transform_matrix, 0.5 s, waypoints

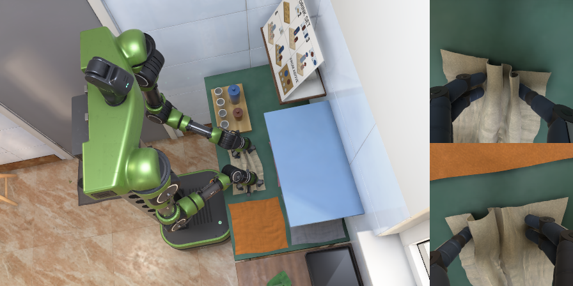R 375 -87 17, 0 1 -100, -99 11 0, 72, tips 0 -48 145, 12 41 146, -12 42 146. L 380 93 15, -1 0 -100, 100 5 -1, 40, tips 0 27 143, 12 -30 145, -12 -31 145. Base. Camera 350 -612 1825, -6 40 -91, 98 -16 -13
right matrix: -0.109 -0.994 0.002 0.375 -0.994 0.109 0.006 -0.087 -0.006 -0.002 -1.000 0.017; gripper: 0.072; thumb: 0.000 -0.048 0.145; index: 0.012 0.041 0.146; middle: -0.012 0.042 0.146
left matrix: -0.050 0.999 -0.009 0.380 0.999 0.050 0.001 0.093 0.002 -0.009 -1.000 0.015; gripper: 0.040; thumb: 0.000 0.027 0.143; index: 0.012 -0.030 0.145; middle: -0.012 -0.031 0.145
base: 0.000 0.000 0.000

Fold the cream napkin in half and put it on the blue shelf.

right matrix: -0.109 -0.994 0.002 0.372 -0.994 0.109 0.002 -0.088 -0.002 -0.001 -1.000 0.013; thumb: 0.000 -0.047 0.146; index: 0.012 0.045 0.147; middle: -0.012 0.048 0.147
left matrix: -0.049 0.999 -0.002 0.381 0.999 0.049 0.003 0.094 0.003 -0.002 -1.000 0.013; gripper: 0.057; thumb: 0.000 0.041 0.146; index: 0.012 -0.040 0.147; middle: -0.012 -0.040 0.147
